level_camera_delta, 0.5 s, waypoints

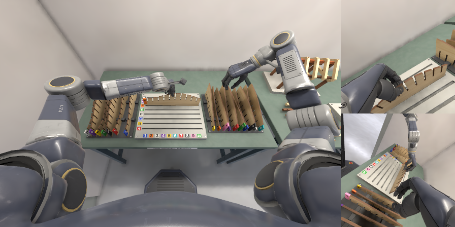R 311 427 439, 0 100 0, -100 0 0, 16, tips 15 32 124, 24 62 125, 6 63 125, -9 40 66, -22 39 59. L 14 527 481, 22 98 1, -6 3 -100, 1, tips 15 -39 124, 22 -55 126, 4 -54 125, -12 -52 122, -28 -51 109. Base. Head 0 57. Camera 663, 0 84 54, 100 0 0

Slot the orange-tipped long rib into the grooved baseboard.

R500500500500500500501t500499499i500500500m500500500r500500501l500500501 L500502500500501500499t500481492i498514494m500503499r500503499l500500500 B500500500
